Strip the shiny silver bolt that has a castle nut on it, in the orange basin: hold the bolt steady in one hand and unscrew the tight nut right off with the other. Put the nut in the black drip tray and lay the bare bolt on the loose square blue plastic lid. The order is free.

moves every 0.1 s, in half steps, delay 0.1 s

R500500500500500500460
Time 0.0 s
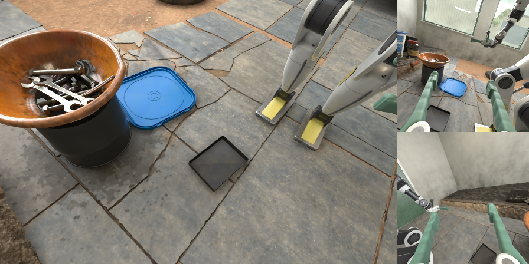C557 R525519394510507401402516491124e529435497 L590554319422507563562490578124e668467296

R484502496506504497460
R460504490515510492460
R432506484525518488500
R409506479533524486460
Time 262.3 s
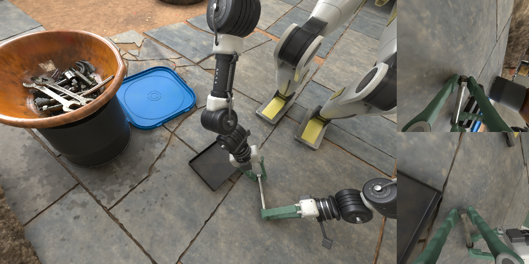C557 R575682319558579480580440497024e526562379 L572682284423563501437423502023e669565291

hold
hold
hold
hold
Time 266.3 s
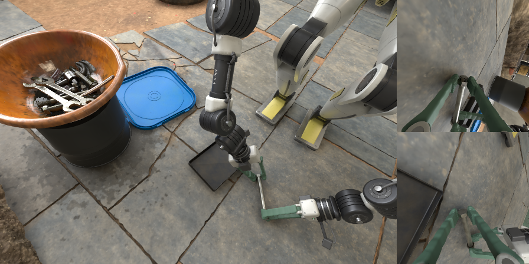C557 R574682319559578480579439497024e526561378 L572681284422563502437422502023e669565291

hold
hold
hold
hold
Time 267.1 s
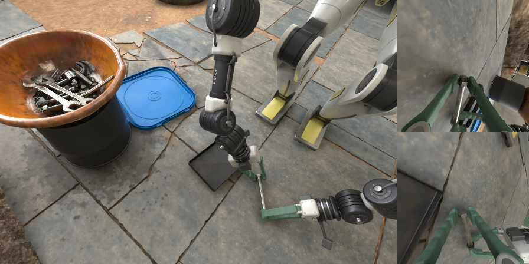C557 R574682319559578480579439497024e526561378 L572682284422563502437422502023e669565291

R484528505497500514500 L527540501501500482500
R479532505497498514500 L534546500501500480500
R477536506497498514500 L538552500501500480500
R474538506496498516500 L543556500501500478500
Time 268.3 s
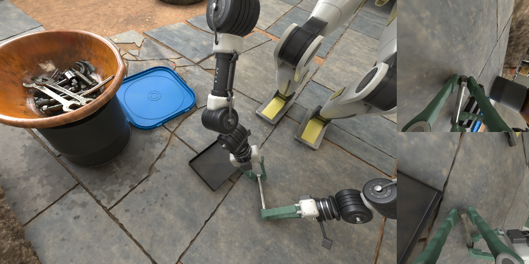C557 R575682319557580480581441497024e526562380 L572682284423564502436423502023e668565291

hold
hold
hold
hold
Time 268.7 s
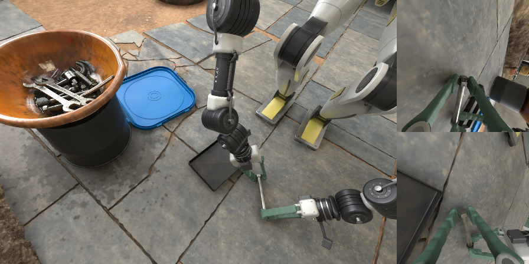C557 R575682319557580480581442497024e526562380 L572682284423564502436423502023e668565291

hold
hold
hold
hold
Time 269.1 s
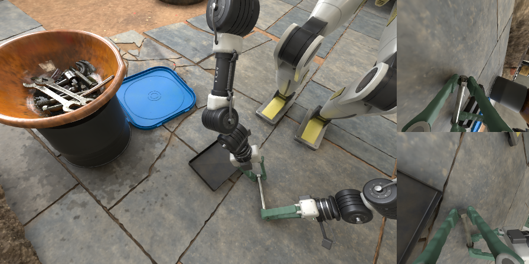C557 R574682319557580480581442497025e526562380 L572682284423564502436423502023e668565291

hold
hold
hold
hold
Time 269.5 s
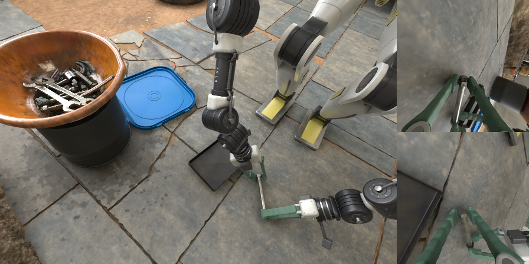C557 R574682319557580479581442497025e526562380 L572682284423564502436423502023e669565291

hold
hold
hold
L550564500501500478500
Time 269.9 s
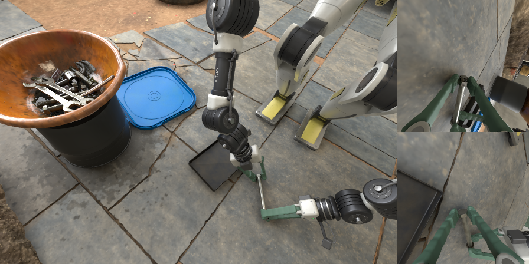C557 R574682319557580479581442497025e526562381 L572682284423564502436423502023e669565291

hold
hold
hold
hold
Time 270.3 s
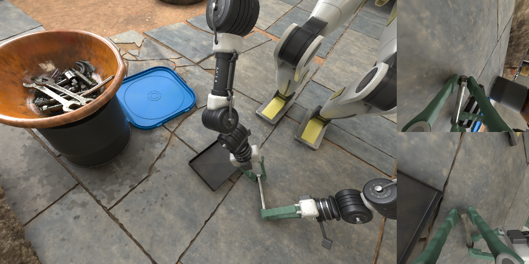C557 R574682319557580479581442497025e526562380 L572682284424565502436424502023e669565290

hold
hold
hold
hold
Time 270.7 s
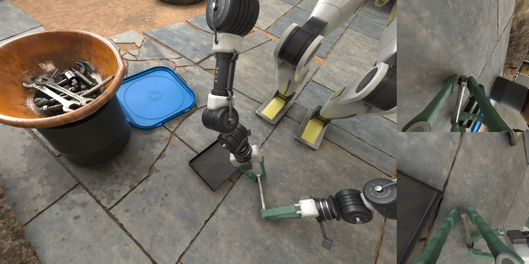C557 R574682319556580479581442497025e526562381 L572682284424565502435424502023e669565290

hold
hold
hold
hold
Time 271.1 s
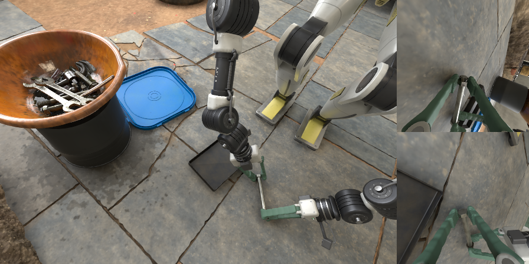C557 R574682319556580479581442497025e526562381 L572682284424565502435424502023e669565290

hold
hold
hold
hold
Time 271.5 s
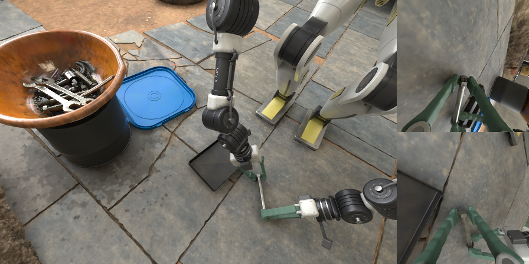C557 R574682319556580479581442497025e526562381 L572682284424565502435424502023e669565290

hold
hold
hold
hold
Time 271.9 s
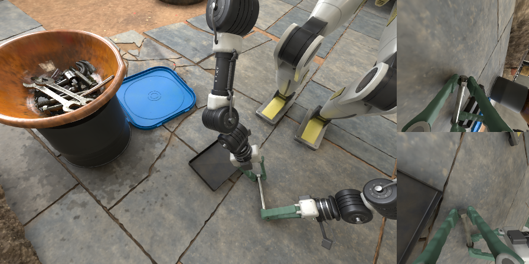C557 R574682319556580479581442497025e526562381 L572682284424565502435424502023e669565290

L549560501
L551558502
R470544509498498517500 L551558502500500475500
L551558502500500470500
